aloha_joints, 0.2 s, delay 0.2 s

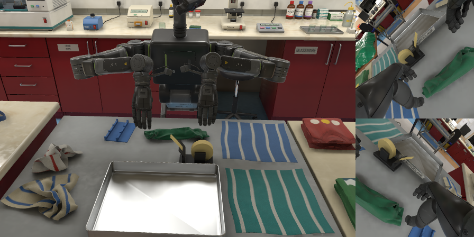R joints 103 37 -79 108 70 -88 64, 524 -107 905, -14 -1 -99, 99 9 -14, 59, tips 15 10 124, 21 84 126, 4 84 126, -13 85 122, -28 86 110. L joints 103 40 -78 116 70 -91 69, 489 111 905, -14 1 -99, -99 9 14, 58, tips 15 -10 125, 21 -83 126, 4 -84 125, -13 -84 122, -28 -86 110. Torso joints 169. Base. Camera 1550 63 1520, -86 -4 -51, -5 100 0
[1.789, 0.695, -1.361, 2.024, 1.220, -1.589, 1.205, 0.61, 0.015, -0.010, 0.125, 0.021, -0.083, 0.126, 0.004, -0.084, 0.125, -0.013, -0.084, 0.122, -0.028, -0.086, 0.110, 1.801, 0.650, -1.387, 1.886, 1.214, -1.543, 1.124, 0.61, 0.015, 0.010, 0.124, 0.021, 0.084, 0.126, 0.004, 0.084, 0.126, -0.013, 0.085, 0.122, -0.028, 0.086, 0.110, 0.169, 0.000, 0.000, 0.000]

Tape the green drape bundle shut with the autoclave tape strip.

[1.810, 0.720, -1.368, 2.119, 1.244, -1.610, 1.275, 0.61, 0.015, -0.011, 0.125, 0.021, -0.083, 0.126, 0.004, -0.084, 0.125, -0.013, -0.084, 0.122, -0.028, -0.086, 0.110, 1.803, 0.650, -1.386, 1.888, 1.215, -1.545, 1.125, 0.61, 0.015, 0.010, 0.124, 0.021, 0.084, 0.126, 0.004, 0.084, 0.126, -0.013, 0.085, 0.122, -0.028, 0.086, 0.110, 0.169, 0.025, 0.000, 0.000]
